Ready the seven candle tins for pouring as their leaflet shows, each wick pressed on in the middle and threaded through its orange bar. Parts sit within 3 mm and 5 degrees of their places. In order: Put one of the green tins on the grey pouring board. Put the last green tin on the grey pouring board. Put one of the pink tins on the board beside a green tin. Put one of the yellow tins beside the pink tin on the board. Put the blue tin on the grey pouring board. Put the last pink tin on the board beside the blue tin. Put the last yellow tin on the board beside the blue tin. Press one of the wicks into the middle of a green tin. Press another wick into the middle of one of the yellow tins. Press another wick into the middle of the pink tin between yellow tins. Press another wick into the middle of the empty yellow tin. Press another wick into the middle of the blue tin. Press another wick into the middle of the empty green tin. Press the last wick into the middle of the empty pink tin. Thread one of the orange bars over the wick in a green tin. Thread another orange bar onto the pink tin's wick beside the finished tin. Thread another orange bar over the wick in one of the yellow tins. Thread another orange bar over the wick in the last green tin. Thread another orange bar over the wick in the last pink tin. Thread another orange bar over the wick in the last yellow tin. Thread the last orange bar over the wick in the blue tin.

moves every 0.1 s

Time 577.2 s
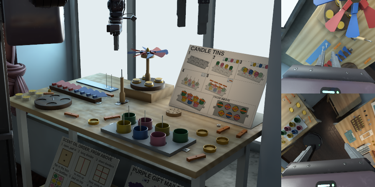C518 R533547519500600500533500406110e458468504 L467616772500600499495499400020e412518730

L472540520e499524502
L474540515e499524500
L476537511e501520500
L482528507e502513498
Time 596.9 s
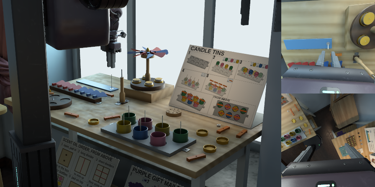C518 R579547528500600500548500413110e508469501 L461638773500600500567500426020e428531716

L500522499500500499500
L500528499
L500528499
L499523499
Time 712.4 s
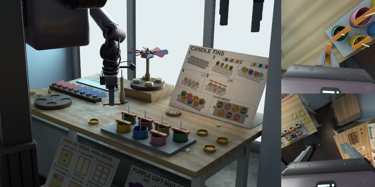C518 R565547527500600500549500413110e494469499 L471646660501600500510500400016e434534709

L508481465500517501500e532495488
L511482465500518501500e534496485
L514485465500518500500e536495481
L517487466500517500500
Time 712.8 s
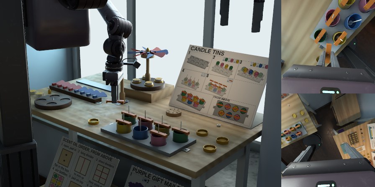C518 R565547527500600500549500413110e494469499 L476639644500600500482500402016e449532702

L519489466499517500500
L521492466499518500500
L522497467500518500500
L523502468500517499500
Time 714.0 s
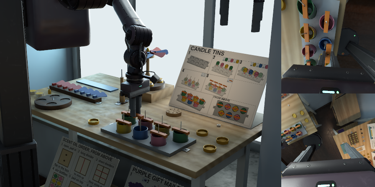C518 R565547527500600500549500413110e494469499 L495643618500600500435500424016e472536678

hold
hold
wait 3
L505499501
L511499502500501500500
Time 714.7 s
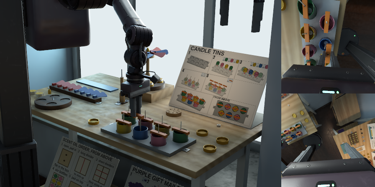C518 R565547527500600500549500413110e494469499 L496643619500600500435500424016e472536678

L510501501
L506503501
L502504501
L499504500
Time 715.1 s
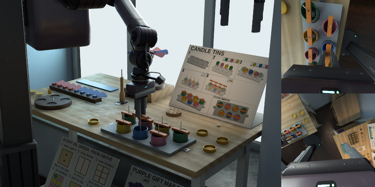C518 R565547527500600500549500413110e494469499 L500644619500600500434500424016e473536676

L498504500
L498505501
L499505501
L499505500
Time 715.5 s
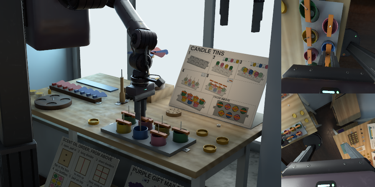C518 R565547527500600500549500413110e494469499 L500646619500600500434500424016e473538676

hold
hold
hold
L499505501
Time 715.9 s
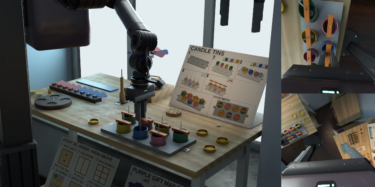C518 R565547527500600500549500413110e494469499 L500647619500600500434500424016e473538675

L499512501
L498515500
L498515500
L499512500
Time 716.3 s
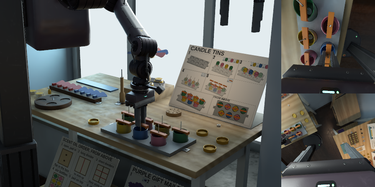C518 R565547527500600500549500413110e494469499 L500653619500600500434500424016e473542674

L499508500500500500510
L499503500500500500506
hold
hold
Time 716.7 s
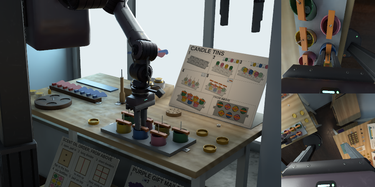C518 R565547527500600500549500413110e494469499 L500656619499600500434500424026e473543673

hold
hold
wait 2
L498493501
L498487501500500499478
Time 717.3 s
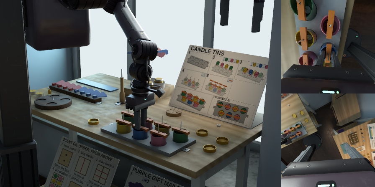C518 R565547527500600500549500413110e494469499 L500655619499600500435500424022e473543673

L499490501
hold
hold
hold
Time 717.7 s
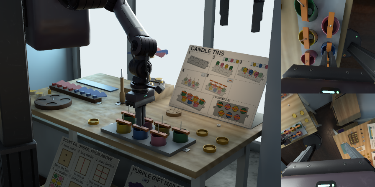C518 R565547527500600500549500413110e494469499 L500652619500600500434500424003e473541674

hold
hold
hold
L498498500
hold
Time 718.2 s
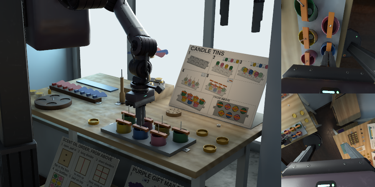C518 R565547527500600500549500413110e494469499 L500652619500600500434500425002e473541674

L499501500
L499504501
L499503500
L499503501500500500518
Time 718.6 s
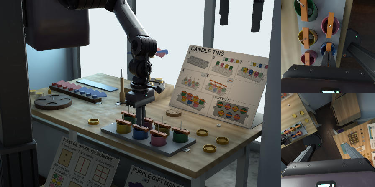C518 R565547527500600500549500413110e494469499 L500652619500600500435500424002e473541674

hold
hold
hold
hold
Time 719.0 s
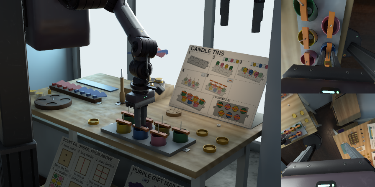C518 R565547527500600500549500413110e494469499 L500653619500600500435500424020e473542674

hold
hold
L498499500
hold
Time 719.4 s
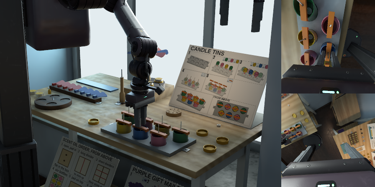C518 R565547527500600500549500413110e494469499 L500653619500600500434500424020e473542674

L499500500
hold
L498498500
L498491500
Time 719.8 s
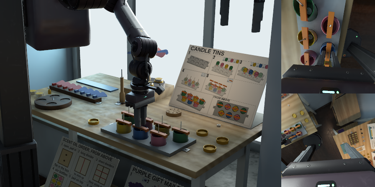C518 R565547527500600500549500413110e494469499 L500652619500600500434500424020e473542674

L499482501500500500540
L499474501
L499467500
L499461501e501474506
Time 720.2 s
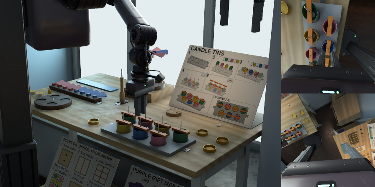C518 R565547527500600500549500413110e494469499 L500640619500600500434500425021e473536677

L498458502
L497459504
L497463507
L496473514
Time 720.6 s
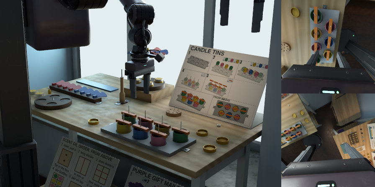C518 R565547527500600500549500413110e494469499 L500623621500600500434500424060e471524681

L494484518
L494493518
L495498515
L496500509
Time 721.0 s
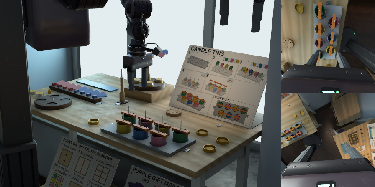C518 R565547527500600500549500413110e494469499 L498620629500600500435500424060e466521687

hold
hold
hold
hold
hold
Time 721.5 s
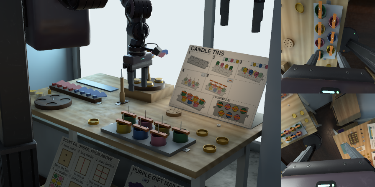C518 R565547527500600500549500413110e494469499 L498620629500600500434500424060e466521688

hold
hold
hold
L499499500
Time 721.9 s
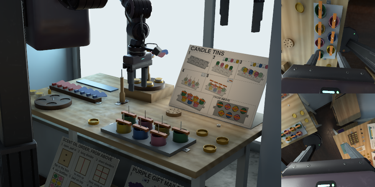C518 R565547527500600500549500413110e494469499 L497620629500600500434500424060e466521688

hold
hold
hold
hold
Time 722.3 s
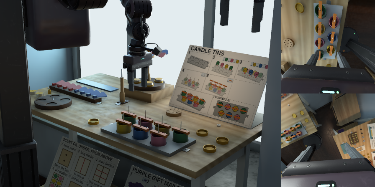C518 R565547527500600500549500413110e494469499 L498620629500600500434500424060e466521688

done
